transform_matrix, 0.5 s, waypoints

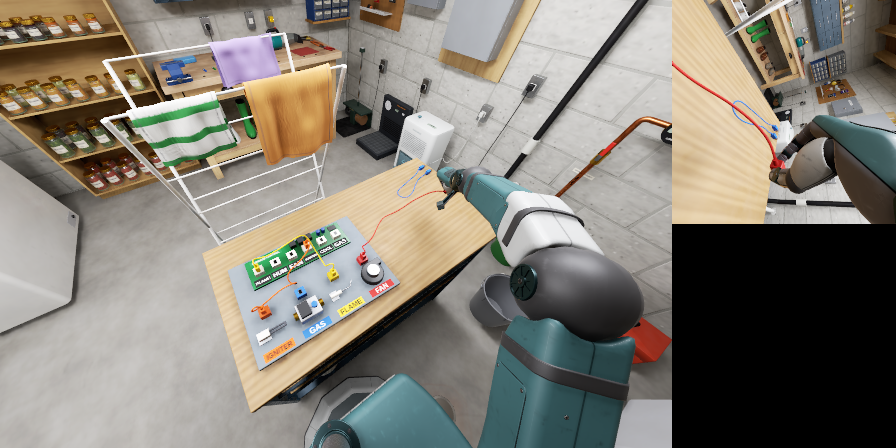R 610 517 143, 49 -3 -87, 29 95 13, 1, tips 15 36 124, 16 60 125, 7 45 64. Base. Head 58 52. Camera -20 237 684, 33 52 -79, 85 -53 0
matrix: -0.821 0.294 0.489 0.610 0.319 0.947 -0.032 0.517 -0.473 0.130 -0.872 0.143; gripper: 0.001; thumb: 0.015 0.036 0.124; index: 0.016 0.060 0.125; middle: 0.007 0.045 0.064
base: 0.000 0.000 0.000
head: 1.013 0.908

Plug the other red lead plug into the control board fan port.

matrix: -0.707 0.669 0.229 0.585 0.707 0.682 0.189 0.526 -0.030 0.295 -0.955 0.144; gripper: 0.000; thumb: 0.016 0.044 0.122; index: 0.017 0.052 0.123; middle: 0.007 0.044 0.064
base: 0.000 0.000 0.001
head: 1.010 0.907
